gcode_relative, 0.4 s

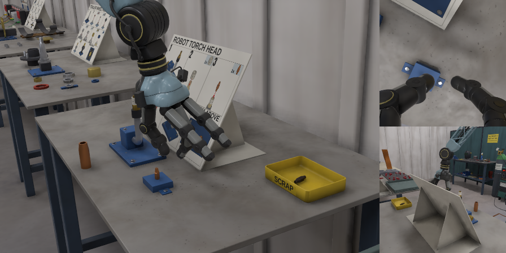R 624 -381 93, 14 -5 -99, 37 -92 10, 25, tips 0 -25 176, 30 125 157, 0 23 178, -30 124 157. Camera 195 -1247 486, 45 82 -34, 87 -50 -5

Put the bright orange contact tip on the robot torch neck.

G91 G1 X-20.7 Y15.0 Z0.4 A-0.3 B4.3 C1.2 S24.7
